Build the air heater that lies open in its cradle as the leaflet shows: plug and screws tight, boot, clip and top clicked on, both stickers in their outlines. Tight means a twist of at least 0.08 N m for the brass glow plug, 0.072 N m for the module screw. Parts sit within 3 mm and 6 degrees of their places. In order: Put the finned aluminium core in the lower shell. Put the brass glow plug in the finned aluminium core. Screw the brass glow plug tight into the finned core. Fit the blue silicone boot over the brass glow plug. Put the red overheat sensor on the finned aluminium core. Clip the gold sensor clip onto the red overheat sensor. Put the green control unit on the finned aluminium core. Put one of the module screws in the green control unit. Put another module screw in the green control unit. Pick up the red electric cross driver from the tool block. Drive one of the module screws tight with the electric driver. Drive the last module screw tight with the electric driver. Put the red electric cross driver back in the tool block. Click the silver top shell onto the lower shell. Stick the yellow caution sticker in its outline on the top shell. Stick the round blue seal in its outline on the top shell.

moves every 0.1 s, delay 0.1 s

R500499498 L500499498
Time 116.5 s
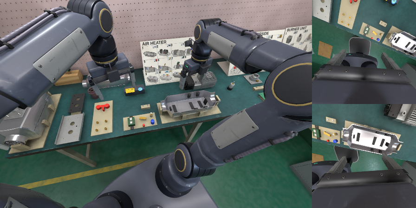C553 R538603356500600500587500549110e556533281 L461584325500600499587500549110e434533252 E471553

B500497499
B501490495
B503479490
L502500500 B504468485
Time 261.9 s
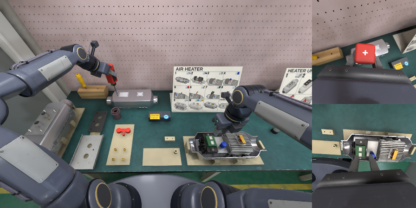C548 R566624314500600500599500517030e574535242 L431601395524577559593499463042e407546281 E500549

L447506533501489500500
L447506534500488500500
L447506533500488500500
L448506533501488500500
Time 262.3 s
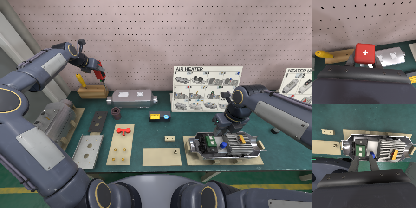C548 R566624314500600500599500517030e574535242 L409605409514577562598499479042e404554292 E500549

L450506531501489501500
L458504527501491501500
L469502520501493500500
L483500511501496500500
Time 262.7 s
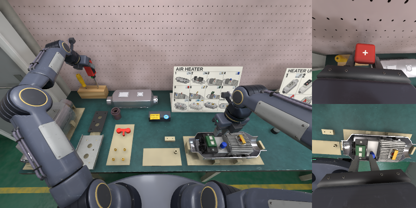C548 R566624314500600500599500517030e574535241 L390608421505577564600499492042e403566305 E500549

hold
hold
hold
hold
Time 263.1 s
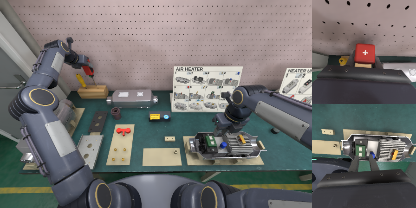C548 R566624314500600500599500517030e574535241 L387608423504577564600499495042e404570309 E500549

hold
L502497499
L502496499
hold
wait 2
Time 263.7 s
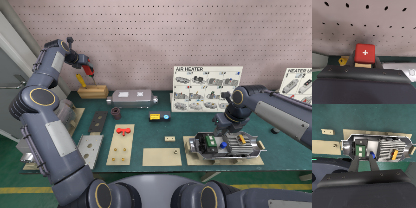C548 R566624314500600500599500517030e574535241 L387608423504577564600499495042e404570309 E500549

L502501496
L503505494501499501500
L503507493
L503507494
L502507496
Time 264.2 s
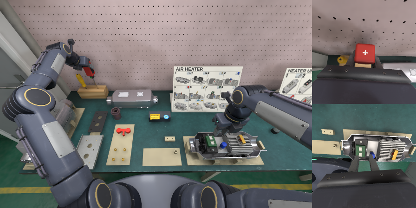C548 R566624314500600500599500517030e574535241 L388610422503576565600500496042e403568307 E500549

L501507498
L500503499
hold
L501499498
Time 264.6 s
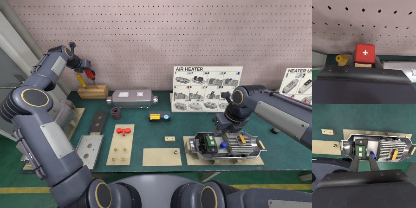C548 R566624314500600500599500517030e574535241 L388613421503576565600500496042e402568306 E500549

hold
hold
hold
hold
L501509499
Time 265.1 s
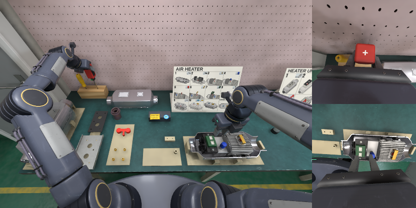C548 R566624314500600500599500517030e574535241 L388614421503576565600500496042e402568306 E500549

L501520499
L500527498
L500525498
L501520498
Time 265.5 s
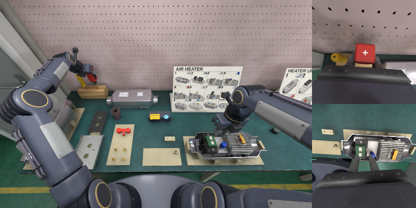C548 R566624314500600500599500517030e574535241 L388622421503576565600500496042e401569306 E500549

L501514499500500500523
L500506499
hold
hold
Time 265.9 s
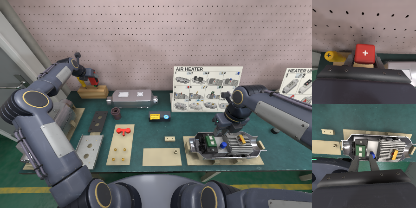C548 R566624314500600500599500517030e574535241 L388627421503576565600500496056e400571306 E500549

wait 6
L500499499
hold
hold
L500491491
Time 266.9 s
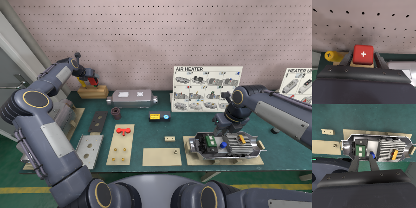C548 R566624314500600500599500517030e574535242 L388627421503576565600500496065e400571307 E500549

L499482484
L499475479
L501477478499501500528
L506482476498503500500e495485480
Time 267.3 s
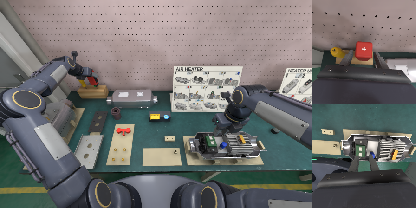C548 R566624314500600500599500517030e574535242 L388622416503576565600500496065e399565302 E500549

L514490474496507500500e495487481
L528503473493514501500
L541515474489521502500
L551523482487525504500
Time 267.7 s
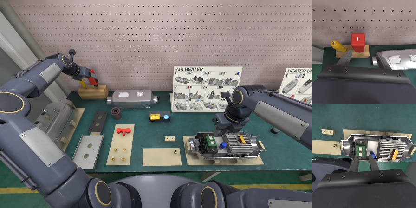C548 R566624314500600500599500517030e574535242 L394618406508579560599500486082e398560294 E500549

L555524491486527505500
L556523498486528506500
L557522502486529508500
L555521505488527509500
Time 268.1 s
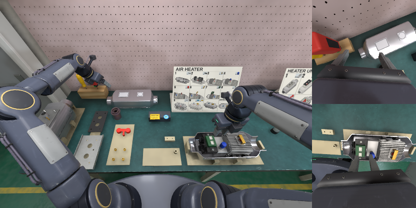C548 R566624314500600500599500517030e574535242 L415628402521590538587500450093e402564302 E500549

L556520505489527510500
L554518504490527511500
L554517503491528512500
L553517502493527513500
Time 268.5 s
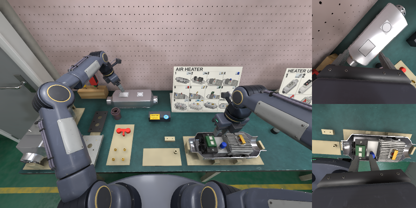C548 R566624314500600500599500517030e574535242 L437636404518597514561500421093e416573318 E500549

L551516500495526513500
L541512500496521511500
L530510499498516508500
L516506499499508504500
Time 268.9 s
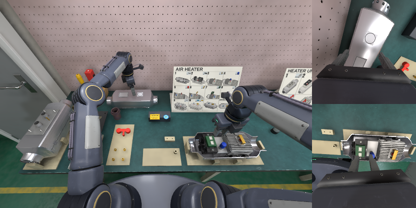C548 R566624314500600500599500517030e573535241 L457643405504600501528500404093e436582328 E500549

L506502499500503502500
hold
hold
hold
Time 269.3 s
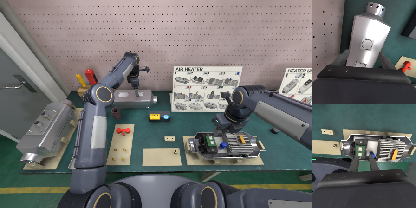C548 R566624314500600500599500517030e573535241 L462645405500600500521500402093e441584329 E500549

hold
L499499499
L498499499
hold
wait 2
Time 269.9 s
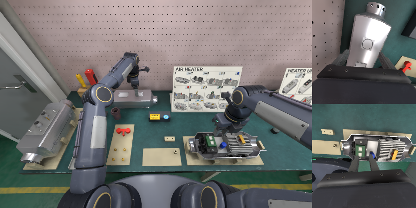C548 R566624314500600500599500517030e573535241 L461645405500600500521500402093e440584329 E500549

B500500499
B500499497
B499498493
B499497489
B499496486
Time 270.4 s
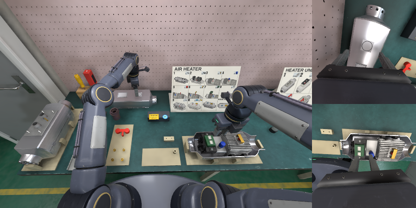C548 R566624314500600500599500517030e573535242 L461645405500600500521500402093e440584329 E500549

B499495484
B498495484
B498495484
B498495485
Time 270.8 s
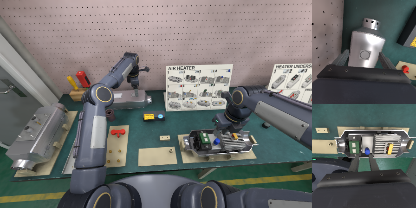C548 R566624314500600500599500517030e573535242 L461645405500600500521500402093e439584329 E500549

B499496487
B499497490
B499499494
hold
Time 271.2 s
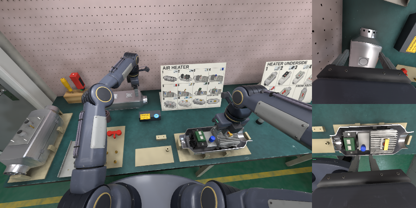C548 R566624314500600500599500517030e573535242 L461645405500600500521500402093e440584329 E500549

hold
hold
hold
hold
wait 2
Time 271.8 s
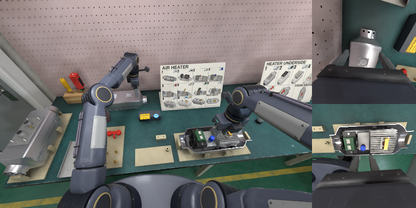C548 R566624314500600500599500517030e573535241 L461645405500600500521500402093e440584329 E500549

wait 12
L512502498500503500500
L525505498500505500500
L533510498500507500500
L530515498500506500500
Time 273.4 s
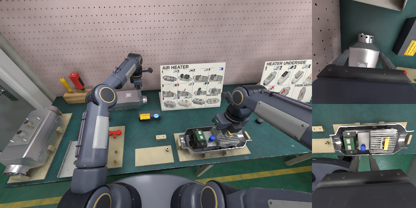C548 R566624314500600500599500517030e573535241 L468646405500600500517500401093e443585330 E500549

L520523498500504500500
L508528499500502500500
L501527499
L500522499
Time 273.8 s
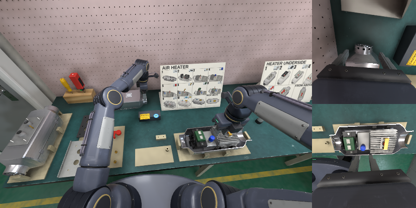C548 R566624314500600500599500517030e573535241 L475656405499600500511500401093e448589331 E500549

L500519499
L500518499
L499516499
L499515499
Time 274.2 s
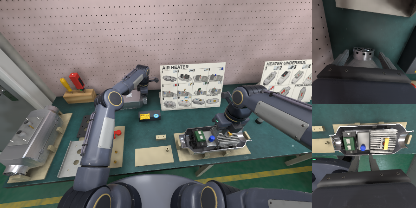C548 R566624314500600500599500517030e573535241 L475664405500600500512500401093e448593332 E500549

L499510499
L499505499
hold
hold
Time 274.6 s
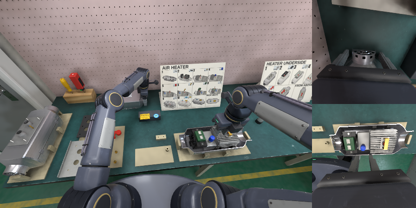C548 R566624314500600500599500517030e573535241 L475668405500600500511500401093e447595333 E500549

hold
L500499499500500500460
L500499499500500500460
L500499499501500500460
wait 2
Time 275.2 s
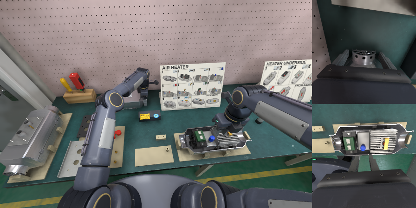C548 R566624314500600500599500517030e573535241 L475668405500600500511500401093e447595333 E500549

L499499499500500500460
L499499499500500500490
L499499499500500500490
L499499499500500500490
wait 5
L499485498500500495500
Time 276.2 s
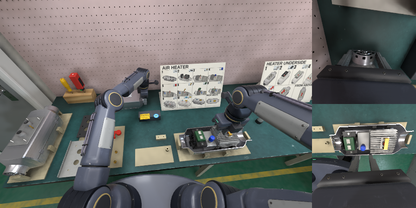C548 R566624314500600500599500517030e573535241 L475668405500600501512501401073e447594333 E500549

L499470498501500490500
L498456499502500486500
L498450498502500484500
L498447499501500483500
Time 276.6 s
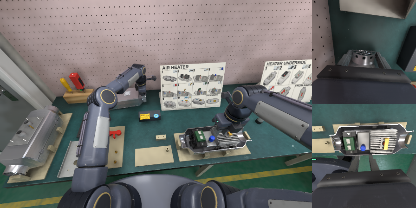C548 R566624314500600500599500517030e573535241 L475658405511599502512501401073e441588331 E500549

L498448498501500482500
L498448498502500482500
L496450498502500482500
L496451498502501482500
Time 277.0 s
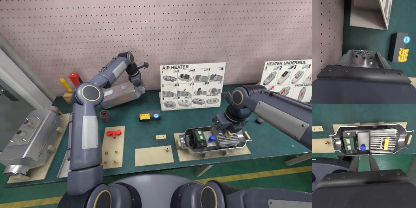C548 R566624314500600500599500517030e573535241 L474637405535594505512500401073e431581327 E500549

L496452499502501482500
L496453498502500482500
L496456498502500482500
L496459498502500483500
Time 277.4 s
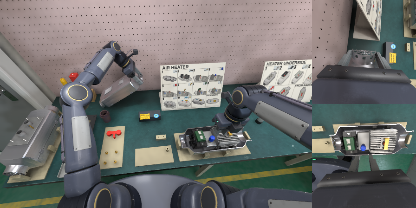C548 R566624314500600500599500517030e573535241 L472618404558581507512500401073e424578324 E500549

L495460499502500482500e488507500
L495463498502500482500
L494466498502500482500
L495468498502500482500
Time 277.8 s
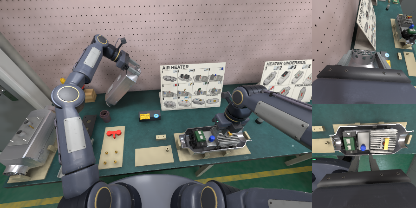C548 R566624314500600500599500517030e573535241 L470602404576565509512500401073e418580322 E500549

L495471498502501483500
L495475498502501483500
R498499500501500500540 L494477498502500482500
R488497503506500501540 L494480498502500482500
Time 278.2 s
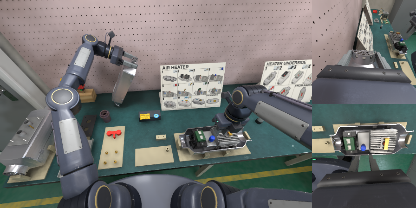C548 R566624314500600500599500517030e573535241 L468590404589544510511501401072e413582322 E500549

R474495508513501502540 L494483497502500482500
R460491513521502503540 L494487497502500483500
R449489517526502504540 L494487498501500483500
R444487518529502504540 L495481498501500487500
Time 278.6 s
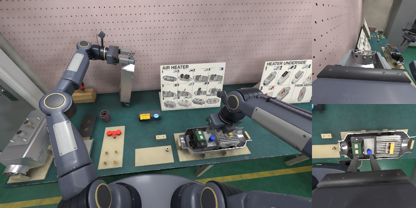C548 R556622317498599517599499516042e573536236 L466583404597520511512501401072e406587320 E500549

R443486519530502505534 L498473498501500492500
R449486517527501504500 L501465496
R454487515524501504500 L503462493
R462490511519500504500 L504466493
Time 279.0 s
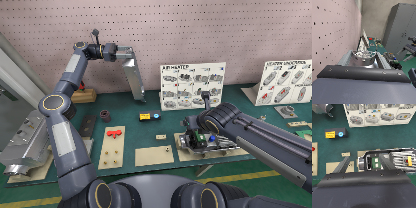C548 R534617325494584554599499513090e573537230 L464573403599507511511500401072e406587320 E500549

R477494505511500503500 L502480495
hold
hold
L501499499
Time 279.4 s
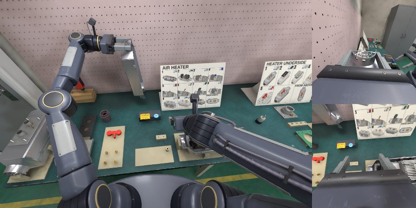C548 R524614328492573568599500512090e571536233 L465564402599507512512500401072e409583320 E500549

hold
hold
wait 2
R501499498 L501499498
R502499498 L502499498
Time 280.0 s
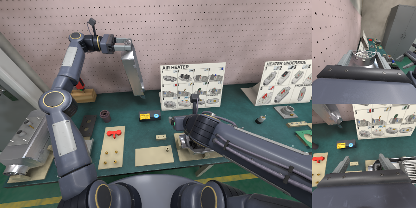C548 R524614328492573568599500512090e571536233 L465564402599507511511500401072e409583320 E500549

hold
hold
hold
R490497503506500500500 L502489495
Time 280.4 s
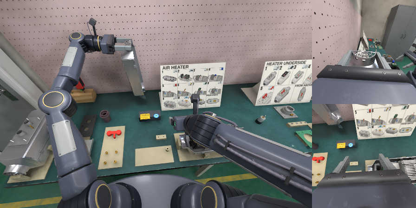C548 R524614328492573568599500512090e571536232 L466564402599507511511500401072e409583320 E500549

R479495506511501500500 L503479493
R473494507514501501500 L504473491
R473492507514501502500 L504474492
R473490508515500503500e530511592 L505474492
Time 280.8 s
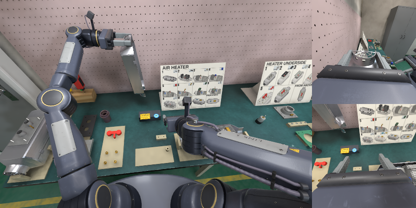C548 R516613331492563578599499511090e571534240 L467557400599507511511500401072e411580319 E500549

R472488509516500503500e517518600 L506474492500499499500
R472489508516501502500e493518589 L505475491
R471490507515501501500e475516573 L504474490500499500500
R466489508518501501500e456516567 L505468488501497500500
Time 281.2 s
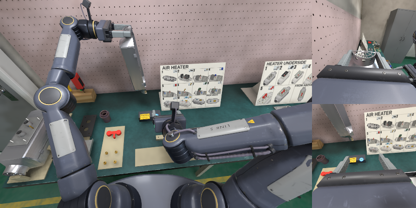C548 R504608334491545589600500510090e577540276 L468547397599507512512500401072e413575318 E500549

R456486511524502502500e433518565 L508458485501493500500
R453485510525502502500e425517549 L509452483500489500500
R460487507522501501500e435512527 L510453482500485500500
R476491504514501501500e459505510 L509459484500482500500
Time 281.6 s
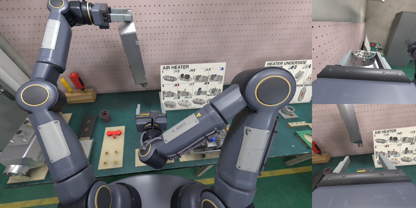C548 R487603338492516598600500508090e554546300 L472530391597507523523500403072e412566311 E500549

R490495501507500500500 L509466486500481500500
R499498500502500500500 L507473488500480500500
L506479490500480500500
L505482490500480500500
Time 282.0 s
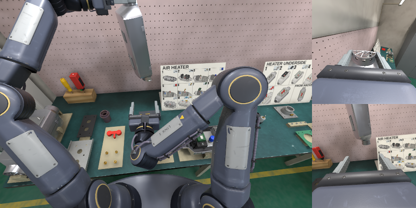C548 R483602339493507599600500507090e543548303 L475518387587507549549500413072e407554294 E500549

L504485491500480501500
L503488490500480501500
L503490490500481500500
L503492490500481500500
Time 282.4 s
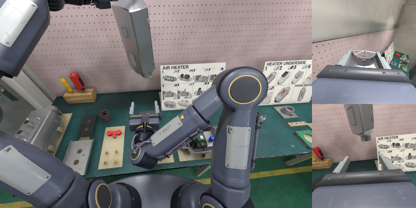C548 R483602340493507599600500507090e543548303 L476512383570507571571500430072e409543278 E500549

L503493490499480500500
L502495489499480500500
L502496488500481500500
L502498487500481500500
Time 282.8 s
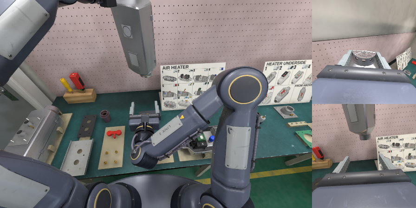C548 R483602340493507599600500507090e543548303 L477510380548507587588500452072e416537265 E500549

L502500487500481500500
L502502486500480499500
L502504485500480499500
L503507482500480499500
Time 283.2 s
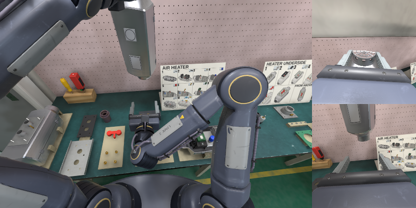C548 R483602340493507599600500507090e543548303 L477511375523507597597500477072e420535260 E500549

L504511479500480500500
L507515476500482500500
L509517475500487499500
L507514481500492499500
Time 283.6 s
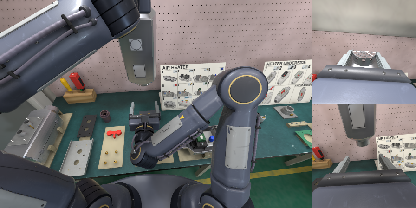C548 R483602340493507599600500507090e543548303 L479516367497507600600500503072e422534261 E500549

hold
hold
L500500499
hold
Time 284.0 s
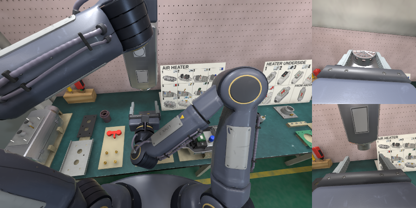C548 R483602340493507599600500508090e543548303 L480519363493507599600499507072e423534261 E500549

hold
hold
R500499509
R499499519
R499500525
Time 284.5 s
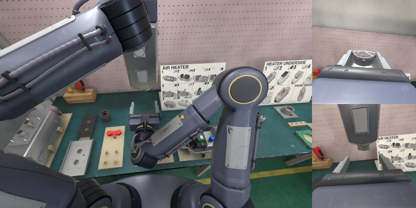C548 R483602341492507599600500508090e544548304 L480519363493507599600499507072e423534261 E500549

R499500525
R499500524
R498499524
R499500524
